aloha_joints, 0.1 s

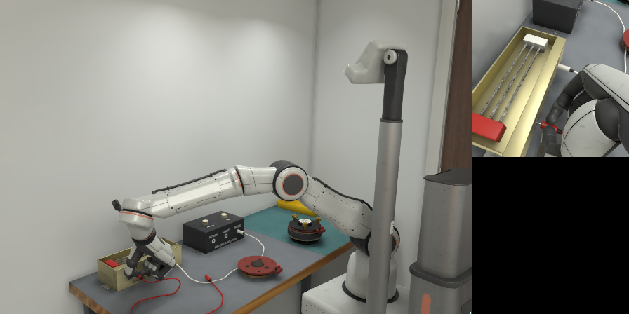R joints -67 50 55 -62 106 130, 469 594 883, 36 29 -89, 15 -96 -25, 0, tips 24 52 155, 26 77 158, 10 64 88, -14 62 79, -31 60 72. Torso joints 415. Camera -605 1065 1489, 77 -60 -20, -62 -79 1
[-1.167, 0.865, 0.955, -1.089, 1.845, 2.265, 0.00, 0.024, 0.052, 0.155, 0.026, 0.077, 0.158, 0.010, 0.064, 0.088, -0.014, 0.062, 0.079, -0.031, 0.060, 0.072, 0.415]

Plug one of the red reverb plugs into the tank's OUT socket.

[-1.159, 0.881, 0.928, -1.094, 1.852, 2.248, 0.00, 0.027, 0.074, 0.143, 0.031, 0.056, 0.144, 0.010, 0.064, 0.088, -0.014, 0.062, 0.079, -0.031, 0.060, 0.072, 0.415]
